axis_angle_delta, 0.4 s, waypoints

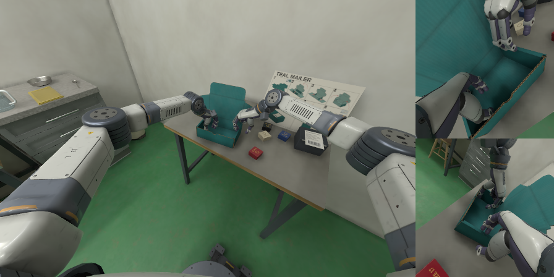R 690 -105 885, 3 1 -100, 40 92 2, 35, tips 15 22 124, 24 73 125, 6 71 125, -10 40 67, -22 39 60. L 725 61 850, -4 2 -100, -81 58 4, 42, tips 15 -20 125, 24 -76 126, 6 -77 126, -10 -40 67, -22 -39 59. Base. Head 6 44. Camera 130 9 1341, 72 8 -69, 11 -99 0

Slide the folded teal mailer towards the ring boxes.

right position: 0.1 -0.6 1.6; rotation: -0.26 0.14 0.96 4.6; gripper: 4.1; thumb: 0.0 -0.1 0.0; index: 0.0 -0.1 0.0; middle: 0.0 1.0 0.4; ring: 0.0 0.0 0.0; little: 0.0 0.0 -0.1
left position: 0.0 -0.1 3.7; rotation: 0.00 0.00 1.00 3.5; gripper: 4.4; thumb: 0.0 0.4 0.0; index: 0.0 0.0 0.0; middle: 0.0 0.0 0.0; ring: 0.0 0.0 0.0; little: 0.0 0.0 0.0
base: 0.0 0.0 0.0
head: 0.0 -0.1
